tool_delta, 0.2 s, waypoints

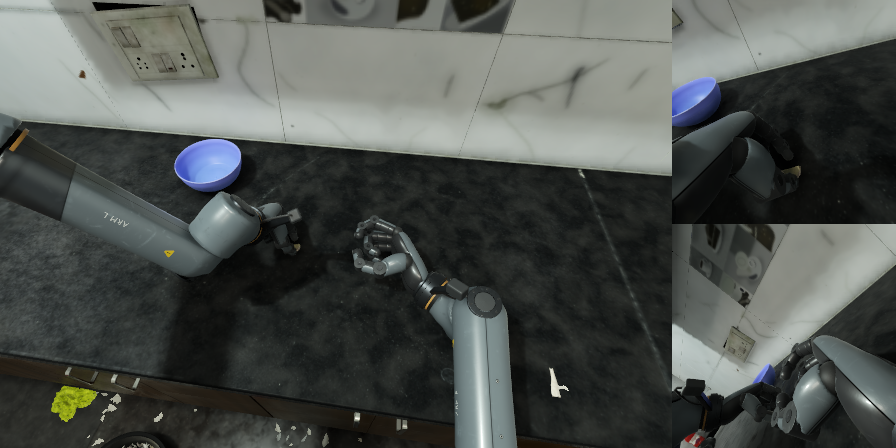R 24 491 326, -99 -1 14, 14 0 99, 7, tips 17 30 108, 25 63 109, 6 44 75, -13 40 67. L -99 568 384, 33 94 -6, 19 -13 -97, 8, tips 17 -29 124, 25 -63 124, 6 -44 75, -13 -40 67. Camera 584, -1 80 60, 100 1 0

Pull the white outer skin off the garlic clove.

R500500500500500500501t500500501i500499500m500500500r500500500 L500501499500500500501t500501500i500499501m500500501r500500500
